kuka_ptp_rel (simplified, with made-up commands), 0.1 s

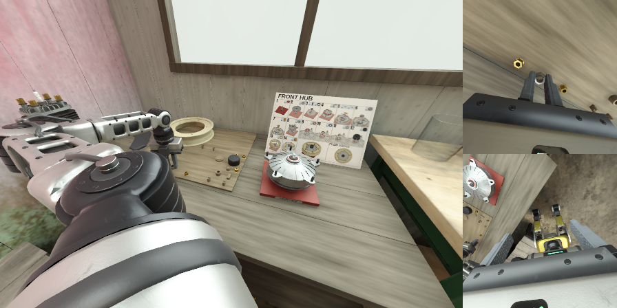R joints 163 -9 -133 53 -7 109 -135, 340 25 488, 0 0 -100, 0 -100 0, 110. L joints 94 125 -103 94 86 -81 30, 128 640 41, 0 1 -100, 87 -49 -1, 18. Torso joints 357. Base. Head 60 35. Camera 85 76 448, 42 71 -57, 86 -51 0

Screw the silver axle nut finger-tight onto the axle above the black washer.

R: PTP_REL {A1 0.19, A2 0.20, A3 0.02, A4 0.71, A5 0.01, A6 -0.46, A7 0.05}
L: PTP_REL {A1 1.58, A2 -0.64, A3 0.77, A4 2.12, A5 -0.78, A6 -2.28, A7 4.61}
L: GRIP(0.0)
SET_torso({t1 1.6})
